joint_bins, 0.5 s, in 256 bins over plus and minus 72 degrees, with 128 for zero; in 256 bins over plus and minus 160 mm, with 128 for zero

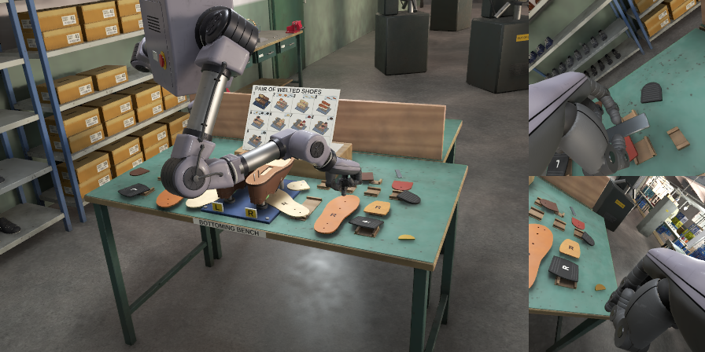R joints -38 15 135 10 -50 0, 306 -289 220, 16 0 -99, 97 19 16, 0, tips 21 45 81, 20 47 125, 5 43 75, -11 40 66, -27 37 60. L joints -31 64 94 36 -87 142, 218 688 194, 2 1 -100, 63 -77 1, 5, tips 16 -31 109, 22 -58 109, 5 -45 65, -12 -42 57, -28 -40 52. Torso joints 662. Base. Camera -402 -1349 837, 37 84 -40, 90 -43 -7

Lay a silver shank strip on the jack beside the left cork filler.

128 128 128 128 128 128 0 128 128 128 128 128 128 128 128 128 128 128 128 128 128 128 128 128 128 128 128 128 0 128 128 128 128 128 128 128 128 128 128 128 128 128 128 128 128 147 4 133
